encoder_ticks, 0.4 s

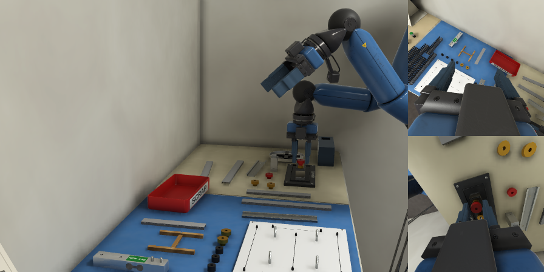R joints -28 11 87 0 -98 -62, 456 -17 78, 0 0 -100, 100 0 0, 31. L joints 26 2 140 0 -93 0, 479 409 362, 68 33 -66, 43 -90 0, 94. Torso joints 830. Base. Camera 268 1574 497, 31 -93 -21, -95 -31 0
1731,2173,3036,2047,936,1341,31,2341,2070,3637,2048,992,2048,94,830,0,0,2048

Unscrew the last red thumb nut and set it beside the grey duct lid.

1731,2173,3033,2047,936,1905,31,2341,2070,3637,2048,992,2048,94,830,0,0,2048
